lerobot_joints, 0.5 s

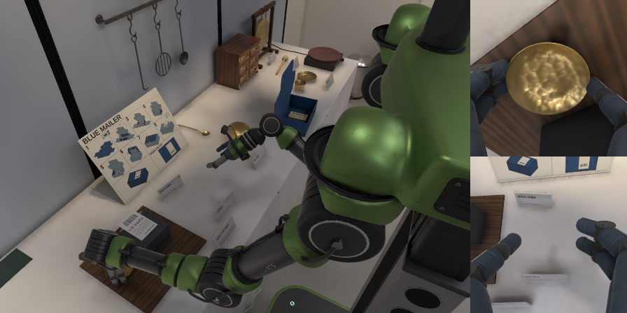R joints -2 -10 131 40 -78 82, 529 -141 232, 71 0 -70, 0 -100 0, 60, tips 0 -39 145, 12 38 146, -12 38 147. L joints 10 24 65 33 -65 122, 659 265 28, 0 0 -100, 76 -65 0, 81, tips 0 49 145, 12 -48 146, -12 -49 146. Torso joints 618. Base. Camera 77 574 1006, 35 -65 -67, -88 -48 1
{"right_j1.pos": -1.9, "right_j2.pos": -9.6, "right_j3.pos": 130.9, "right_j4.pos": 39.6, "right_j5.pos": -77.8, "right_j6.pos": 82.0, "right_grip.pos": 47, "right_thumb_x.pos": 0.0, "right_thumb_y.pos": -39.1, "right_thumb_z.pos": 145.0, "right_index_x.pos": 11.5, "right_index_y.pos": 37.7, "right_index_z.pos": 146.3, "right_middle_x.pos": -11.5, "right_middle_y.pos": 37.8, "right_middle_z.pos": 146.5, "left_j1.pos": 9.8, "left_j2.pos": 24.4, "left_j3.pos": 65.1, "left_j4.pos": 33.1, "left_j5.pos": -65.4, "left_j6.pos": 121.8, "left_grip.pos": 64, "left_thumb_x.pos": 0.0, "left_thumb_y.pos": 49.0, "left_thumb_z.pos": 145.3, "left_index_x.pos": 11.5, "left_index_y.pos": -48.4, "left_index_z.pos": 146.3, "left_middle_x.pos": -11.5, "left_middle_y.pos": -49.2, "left_middle_z.pos": 146.4, "t1.pos": 617.9, "forward.pos": 0.0, "left.pos": 0.0, "turn_left.pos": 0.0}

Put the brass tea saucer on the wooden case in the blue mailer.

{"right_j1.pos": -2.0, "right_j2.pos": -9.7, "right_j3.pos": 131.0, "right_j4.pos": 39.5, "right_j5.pos": -77.8, "right_j6.pos": 82.1, "right_grip.pos": 48, "right_thumb_x.pos": 0.0, "right_thumb_y.pos": -39.0, "right_thumb_z.pos": 145.0, "right_index_x.pos": 11.5, "right_index_y.pos": 38.0, "right_index_z.pos": 146.4, "right_middle_x.pos": -11.5, "right_middle_y.pos": 38.1, "right_middle_z.pos": 146.6, "left_j1.pos": 9.7, "left_j2.pos": 24.2, "left_j3.pos": 80.9, "left_j4.pos": 30.4, "left_j5.pos": -78.9, "left_j6.pos": 130.4, "left_grip.pos": 52, "left_thumb_x.pos": 0.0, "left_thumb_y.pos": 43.4, "left_thumb_z.pos": 145.4, "left_index_x.pos": 11.5, "left_index_y.pos": -43.2, "left_index_z.pos": 146.4, "left_middle_x.pos": -11.5, "left_middle_y.pos": -43.5, "left_middle_z.pos": 146.4, "t1.pos": 618.0, "forward.pos": 0.1, "left.pos": -0.2, "turn_left.pos": 0.0}
